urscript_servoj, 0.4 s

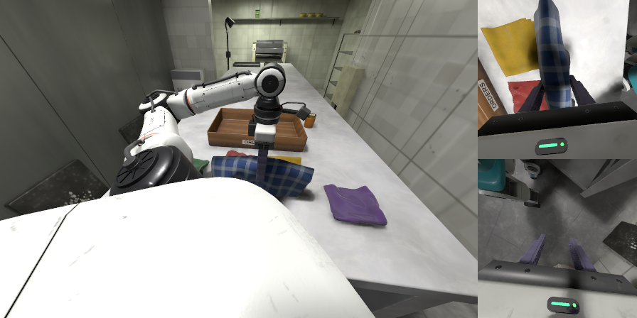R joints 113 70 -91 130 109 -100 -28, 320 -275 129, 0 0 -100, 100 0 0, 61. L joints 112 99 -93 128 99 -107 2, 282 423 101, 0 0 -100, -47 -88 0, 62. Torso joints 396. Base. Head 72 38. Camera 97 82 438, 24 75 -62, 95 -31 0
servoj([1.9674, 1.2225, -1.5916, 2.2748, 1.9045, -1.7491, -0.4945]) # right
rq_move(134) # right
servoj([1.9629, 1.7257, -1.6294, 2.2270, 1.7293, -1.8633, 0.0381]) # left
rq_move(132) # left
set_torso([0.396])
set_base([0.000, 0.000, 0.0000])
set_head([1.2570, 0.6629])

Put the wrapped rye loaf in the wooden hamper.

servoj([1.9652, 1.2247, -1.5931, 2.2767, 1.9014, -1.7467, -0.4955]) # right
servoj([2.1068, 1.7261, -1.6990, 2.1164, 1.7097, -1.9529, -0.0683]) # left
rq_move(148) # left
set_torso([0.398])
set_base([0.000, 0.000, -0.0004])
